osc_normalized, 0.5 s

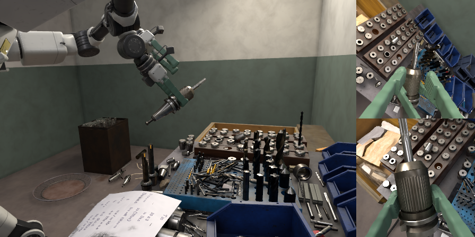R 663 -204 1036, 67 -3 -75, -9 -100 -4, 50. L 682 -143 1155, 46 -61 -64, -38 -79 48, 35. Camera 210 -938 1169, 51 83 -23, 85 -53 -3

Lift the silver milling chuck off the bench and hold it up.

[-0.003, 0.014, 0.030, -0.044, -0.012, 0.082, 0.35, 0.066, -0.088, -0.087, 0.000, 0.000, 0.000, 0.44]
